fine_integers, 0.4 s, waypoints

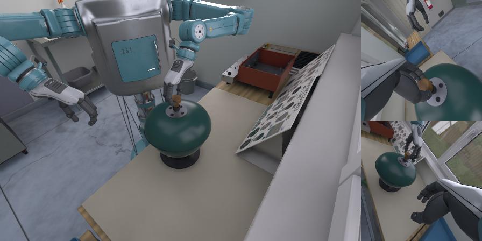R 481 -240 1142, -1 0 -100, 52 85 0, 39, tips 15 20 125, 24 73 125, 6 74 125. L 453 60 1104, 0 1 -100, -60 80 1, 32, tips 16 -24 124, 24 -70 125, 6 -71 125. Base. Camera 962 -100 1492, -69 24 -68, 37 93 -5
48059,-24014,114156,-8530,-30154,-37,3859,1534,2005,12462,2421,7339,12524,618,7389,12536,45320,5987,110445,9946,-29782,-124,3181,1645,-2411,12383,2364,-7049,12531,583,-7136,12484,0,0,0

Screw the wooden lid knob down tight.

48065,-24000,114179,-8530,-30154,-30,3851,1548,2056,12462,2418,7345,12522,614,7395,12532,45631,6058,110446,-2631,-31307,-144,1650,1539,-3912,12072,2264,-6039,12321,582,-6223,12279,-4,11,1
